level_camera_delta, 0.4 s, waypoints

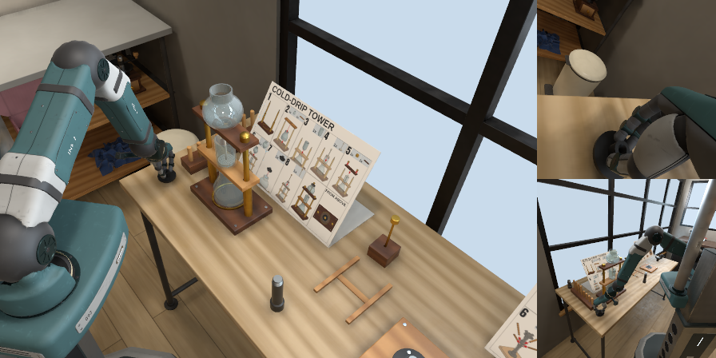R -323 962 1022, 0 100 0, 16 0 99, 15, tips 15 31 124, 22 60 125, 4 61 125. Base. Camera 993, 0 70 72, 100 0 0

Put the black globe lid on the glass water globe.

R500462500500500500485t500507498i499495499m500496499 B500500500
